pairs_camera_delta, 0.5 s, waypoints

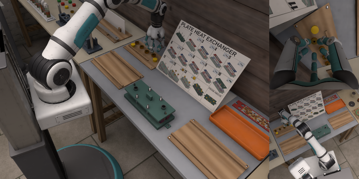R 118 -248 1394, -2 70 71, -72 -50 48, 39, tips 0 -28 146, 26 -9 147, 16 22 147, -16 22 147, -26 -9 147. Base. Camera 886, 2 -70 -71

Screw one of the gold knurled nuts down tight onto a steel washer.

position x=-1 y=+31 z=+32 rotation rx=+0.2 ry=+0.1 rz=-0.1 grip=-1 thumb thumb_x=+0 thumb_y=+0 thumb_z=+0 index index_x=+0 index_y=+0 index_z=+0 middle middle_x=+0 middle_y=+0 middle_z=+0 ring ring_x=+0 ring_y=+0 ring_z=+0 little little_x=+0 little_y=+0 little_z=+0 | base forward=+0 left=+0 turn_left=+0.0
